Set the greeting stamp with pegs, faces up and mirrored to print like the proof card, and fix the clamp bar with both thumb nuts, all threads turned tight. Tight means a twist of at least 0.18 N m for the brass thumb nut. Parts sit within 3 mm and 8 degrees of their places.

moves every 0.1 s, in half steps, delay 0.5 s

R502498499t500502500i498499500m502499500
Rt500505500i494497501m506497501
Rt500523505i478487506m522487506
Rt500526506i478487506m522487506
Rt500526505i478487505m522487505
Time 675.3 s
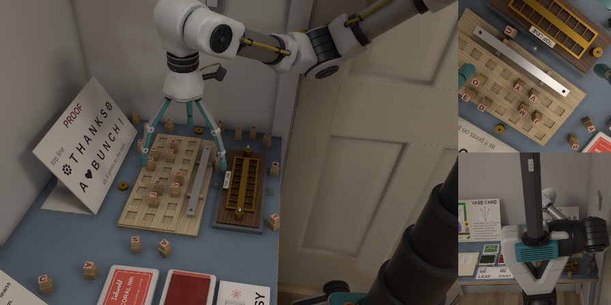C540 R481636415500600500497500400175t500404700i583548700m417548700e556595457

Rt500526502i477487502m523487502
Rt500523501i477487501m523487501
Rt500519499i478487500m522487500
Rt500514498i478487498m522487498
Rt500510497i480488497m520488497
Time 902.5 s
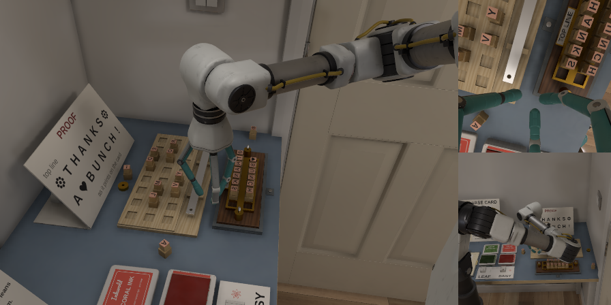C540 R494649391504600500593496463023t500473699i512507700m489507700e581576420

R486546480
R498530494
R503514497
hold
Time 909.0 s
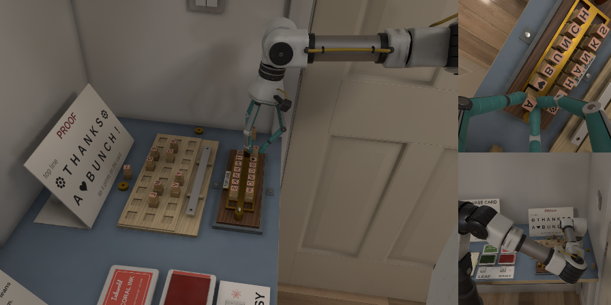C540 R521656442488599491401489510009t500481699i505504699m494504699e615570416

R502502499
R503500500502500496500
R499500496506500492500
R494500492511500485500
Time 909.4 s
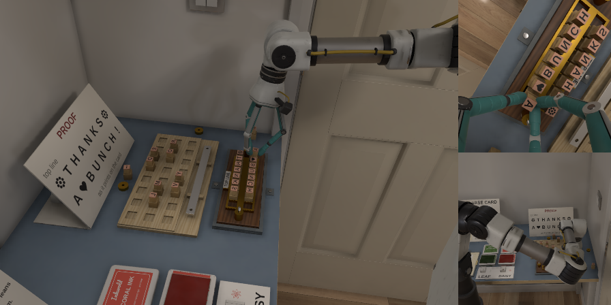C540 R521657442486599491401487510009t500481699i505504699m494504699e616570415

R491502489516500481500
R491504489516500481500
R492506491511500485500
R495506494
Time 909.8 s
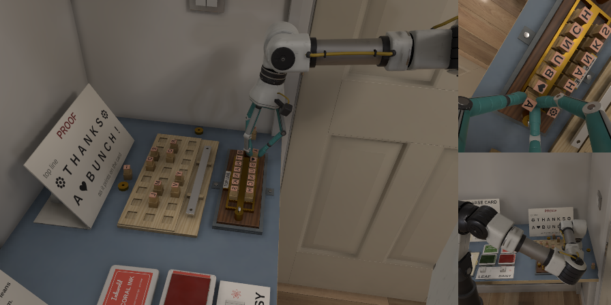C540 R522658442487599491401488510009t500481699i505504699m494504699e615571415

R499504496
hold
hold
hold
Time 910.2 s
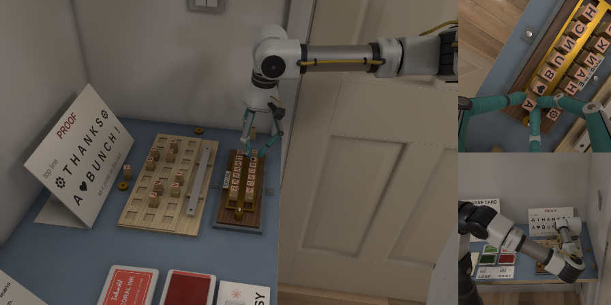C540 R521659441496600499400496509009t500481699i505504699m494504700e611575415

Rt500491500i507504500m495503500
Rt500487500i511506500m491505500
Rt500487500i510506499m489507500
Rt500493500i506503500m495503500
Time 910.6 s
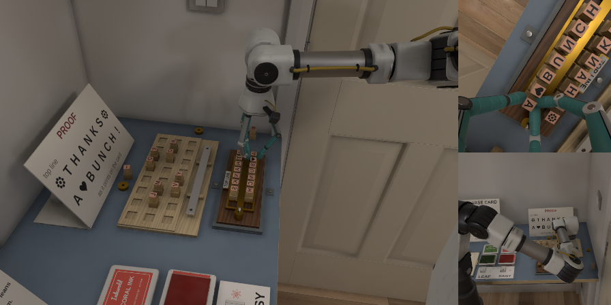C540 R520660441500600501400500509009t500481699i505504699m494504699e609577415

Rt500502500i499499500m501499500
Rt500505500i497497501m504497500
Rt500505500
hold
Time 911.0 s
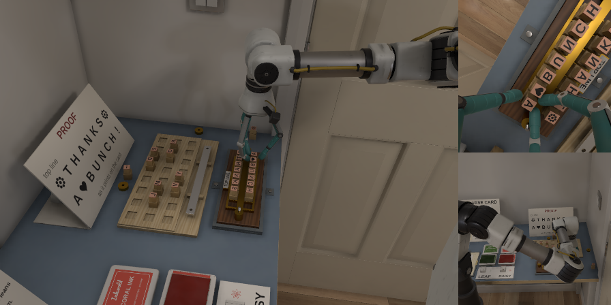C540 R520660441500600501400499509030t500469699i514509699m486508699e609577415

Ri499499500
hold
hold
R500476497
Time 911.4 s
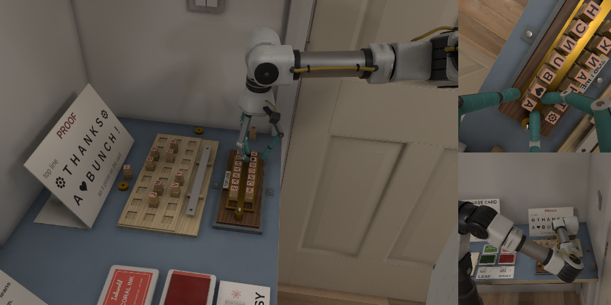C540 R520660441500600501400499509026t500472699i513508699m487507699e609577415

R500454500501504502500
R501436517507530502500
R506438535514558504500
R508456553519586504500
R509476563523602509500
R509492566526608512500
R510498568527610516500
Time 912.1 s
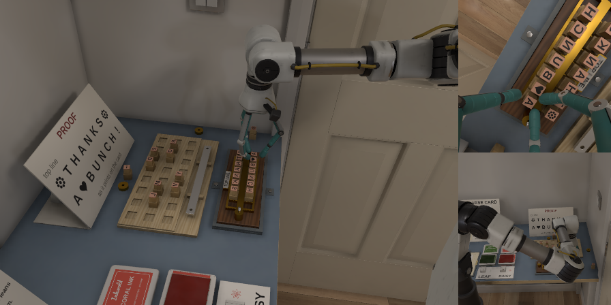C540 R520656441499600501401499511023t500473699i512507699m488507699e610574416

R510498568528610521500
R510500568528608526500
R510508565527604529500
R509516560526596531500
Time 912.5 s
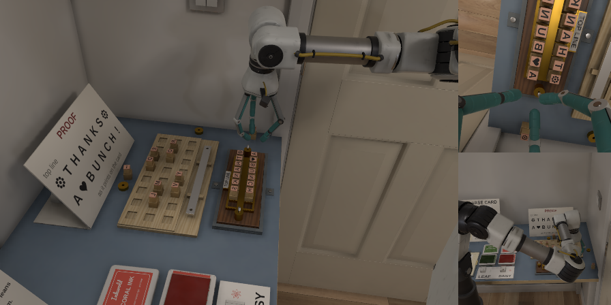C540 R521649450499599511414493551023t500473699i512507699m488507699e610575416

R508530543521572524500
R505536525514544514500
R502528509508518506500
hold
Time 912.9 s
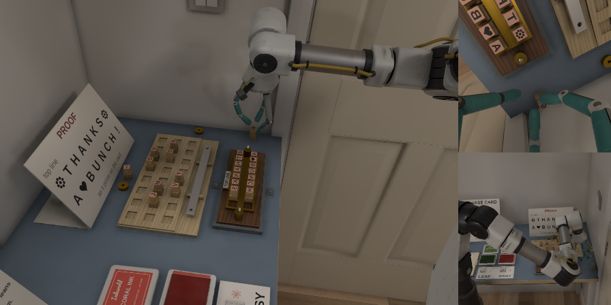C540 R523649464501596527466475591023t500473699i512507699m488507699e608583411

hold
hold
hold
hold
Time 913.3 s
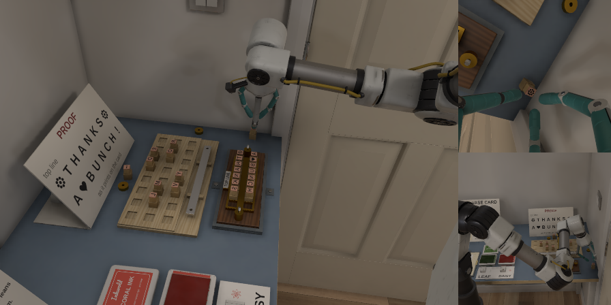C540 R525654474502592538517462591023t500473699i512507699m488507699e604592404

R501502510
R501508520500502500500
R501520520
R502530512
R503534503
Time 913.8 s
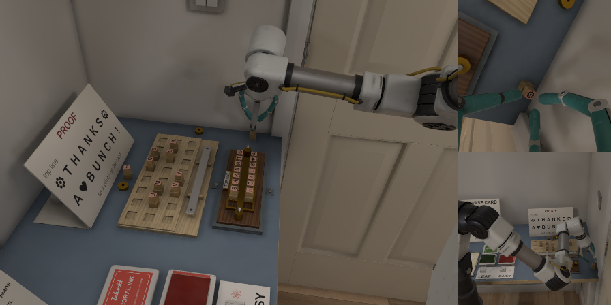C540 R525655474502592539517461590023t500473699i512507699m488507699e605593404

R502530499
R502520496
hold
hold
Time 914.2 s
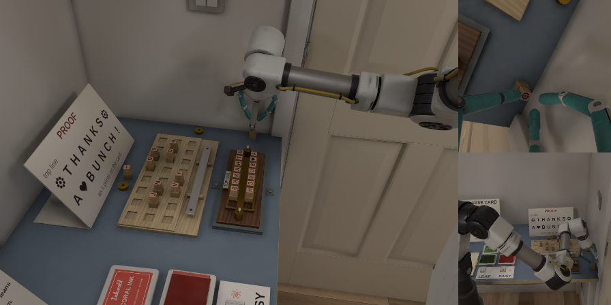C540 R525658477502592539518461590023t500473699i512507699m488507699e603593404

hold
hold
Rt500509500i494497500m506496500
hold
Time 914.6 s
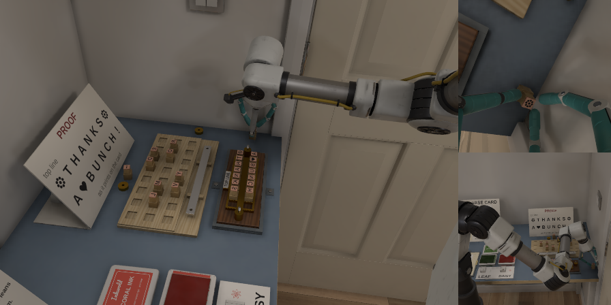C540 R525663477502592539518461590023t500473699i512507699m488507699e602595403

Ri495497500
Rt500506500m503498500
Rt500508500i497498500m505497499
Rt500509500i495496500m506496499
Rt500509499i494495499m508493497
Rt500507498i492494498m509491496
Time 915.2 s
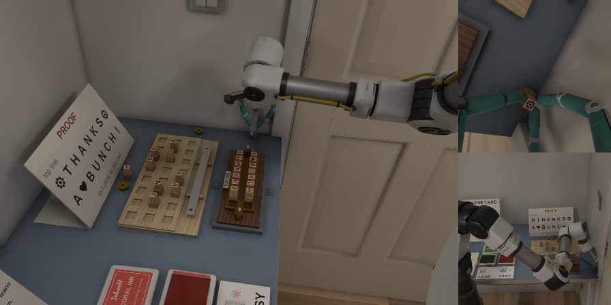C540 R525663477502592539518461590013t500479699i508505699m492505700e602595403

Rt500506496i492494496m511488494
Rt500503496i491494494m511487493
hold
hold
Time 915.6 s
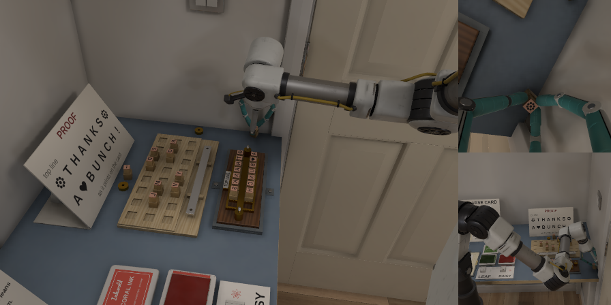C540 R525663477502592539518461590010t500483701i507504701m493506701e602595403

hold
Rt500494500i507504500m493504500
Rt500490500i511506500m489506500
Rt500487500i510506499m490506499
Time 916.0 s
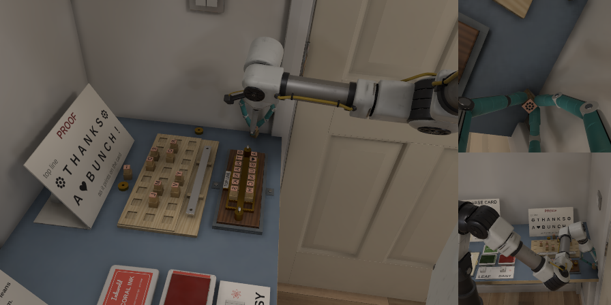C540 R525663477502592539518461590009t500481700i506502700m493503700e602595403

Rt500495500i505504500m494504500
Rt500502500i499501501m501500500
Rt500506501i497500502m504499501
Ri496499502
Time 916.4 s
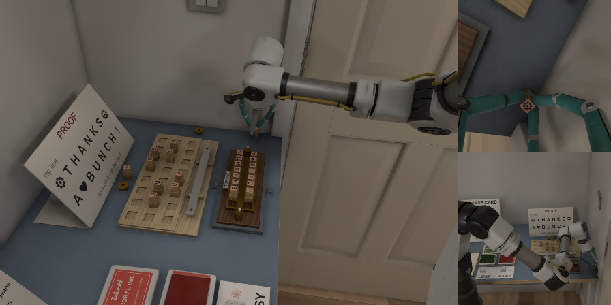C540 R525663477502592539518461590014t500477699i507502698m492503699e602595403

hold
Ri499500500m502500500
Rm501500500
hold
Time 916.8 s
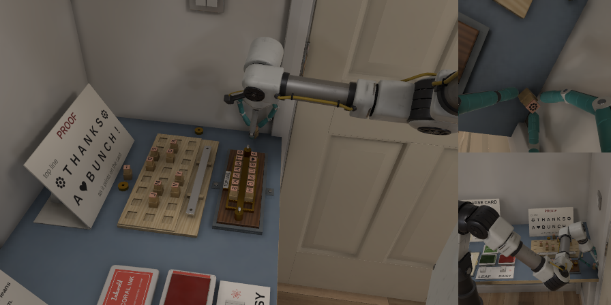C540 R525663477502592539518461590031t500469699i515507698m484508699e602595403

hold
R502480499
R502464499
R502452499
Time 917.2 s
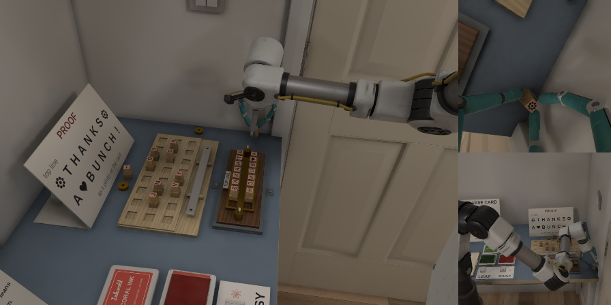C540 R525663477502592539518461590023t500473700i512506700m488507699e602595403

R500454497
R500466497
hold
hold
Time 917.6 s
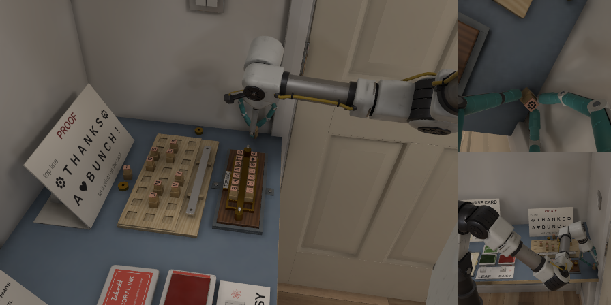C540 R525662477502592539518461590023t500473700i512506700m488507699e602595403

hold
R501496486
R501498476498498501500
R501498476
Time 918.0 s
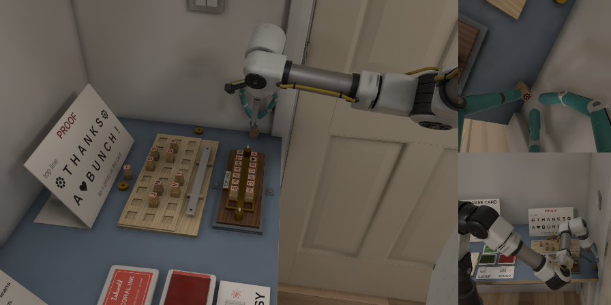C540 R525655477502592539518461590023t500473700i512506700m488507699e603593405

hold
R500496494
hold
hold
R507490489501482492500
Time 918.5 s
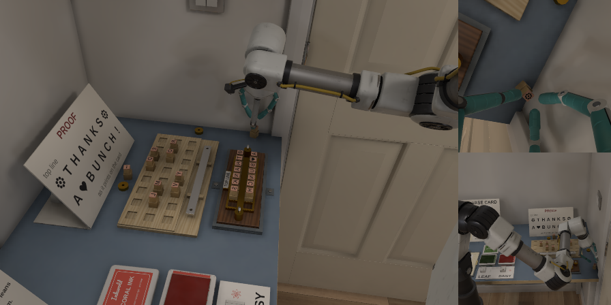C540 R525655475502592539518462591023t500473700i512506700m488507699e604593404

R510486481500460482500
R518484469500430469500e543446532
R523490459499408459500e551430538
R527494454497396453500
